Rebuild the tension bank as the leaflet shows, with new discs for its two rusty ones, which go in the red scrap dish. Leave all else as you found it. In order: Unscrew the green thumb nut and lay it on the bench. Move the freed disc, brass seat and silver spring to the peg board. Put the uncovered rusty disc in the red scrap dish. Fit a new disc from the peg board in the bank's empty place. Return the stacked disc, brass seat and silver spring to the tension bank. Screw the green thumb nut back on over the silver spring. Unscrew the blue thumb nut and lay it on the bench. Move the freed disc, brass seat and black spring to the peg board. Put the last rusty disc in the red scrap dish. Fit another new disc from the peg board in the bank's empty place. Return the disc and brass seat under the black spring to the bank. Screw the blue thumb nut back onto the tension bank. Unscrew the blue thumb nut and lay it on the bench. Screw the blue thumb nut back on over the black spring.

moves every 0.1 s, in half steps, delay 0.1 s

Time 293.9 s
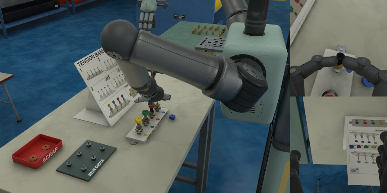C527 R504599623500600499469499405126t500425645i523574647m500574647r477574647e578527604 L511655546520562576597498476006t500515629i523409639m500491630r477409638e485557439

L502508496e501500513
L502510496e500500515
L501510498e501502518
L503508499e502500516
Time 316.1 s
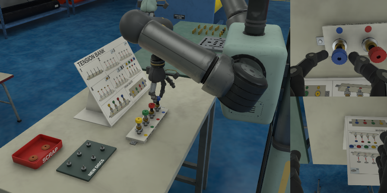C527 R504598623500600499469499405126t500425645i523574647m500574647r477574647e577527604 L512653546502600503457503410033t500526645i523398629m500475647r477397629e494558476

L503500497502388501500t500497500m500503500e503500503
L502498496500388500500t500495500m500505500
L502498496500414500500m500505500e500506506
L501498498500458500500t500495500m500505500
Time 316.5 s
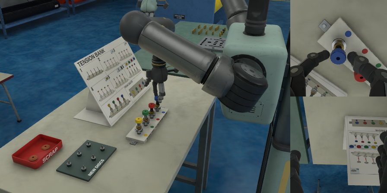C527 R504598623500600499469499405126t500425645i523574647m500574647r477574647e577527604 L512653546499600503542503410026t500522645i523398629m500479647r477397629e493559476

L503498499500490500500t500495500m500505500
Lt500495500m500502500
L502498496t500498499i500501501m500505498r500501501
L502498496500526500500t500497498i500505504m500507497r500506505
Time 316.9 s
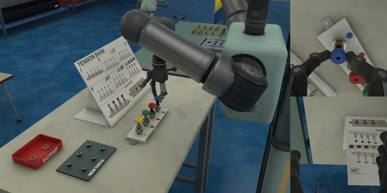C527 R504599623500600499469499405126t500425645i523574647m500574647r477574647e578527605 L512653546499600503547503412022t500520645i523398629m500480647r477397629e494558477

L501500498500574500500i500506505e509482499
L501498498500608500500t500495499i500506505m500508498r500506505
L502498496500618500500i500506505r500506505
L502498496500618500500i500507505r500506505e516474502
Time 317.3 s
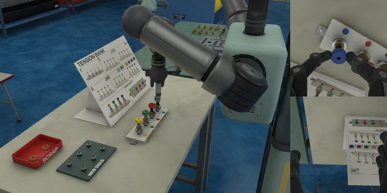C527 R504598623499600499469499405126t500425645i523574647m500574647r477574647e578527604 L512653546501600503478503402021t500520645i523405635m500482646r477404635e496554476

L501498498500618500500
L503500499500620500500i500504503r500501500e522470509
L503500499500618500500i500504502r500499499
L503500499500620500500e529470514
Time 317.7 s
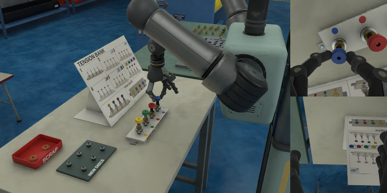C527 R504598623500600500469499405126t500425645i523574647m500574647r477574647e578527605 L512653546503600501410503456021t500521645i523411639m500482647r477410639e501547478

L503498499501620498500
L503498499501616498500
L502500501500618500500e537472520
L504500500500618500500
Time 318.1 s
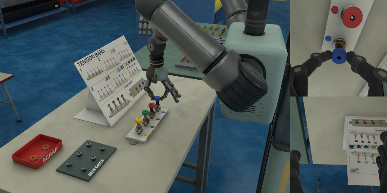C527 R504599623500600499469499405126t500425645i523574647m500574647r477574647e577527604 L512653546503600498410504544021t500520645i523413640m500482647r477410639e508540481

L504498500500616500500
L504500500500616500500e542476518
L504500500500614500500e529486514
L505498498500612500500e508500508
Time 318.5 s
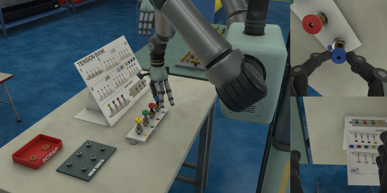C527 R504599623500600499469499405126t500425645i523574647m500574647r477574647e577527604 L512653546500600496476504597021t500520645i523413640m500482647r477410639e516535484

L505500498501614498500e498504504
L505500498501612498500e497504501
L506498496500614500500e499502502
L506500496500612500500e497504501
